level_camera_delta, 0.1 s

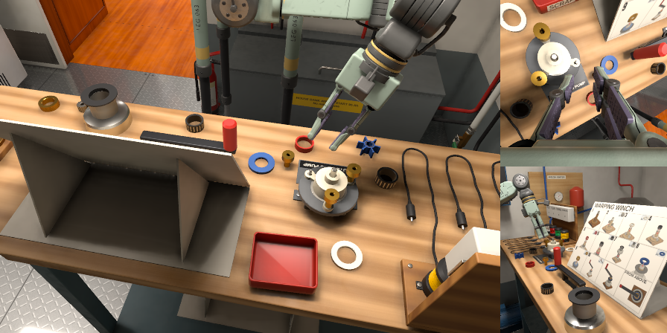R 149 461 463, -39 91 -12, -80 -27 53, 30. Base. Camera 587, 1 77 64, 100 -2 0

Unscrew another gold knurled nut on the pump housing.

R509492492482553485500 B500500500
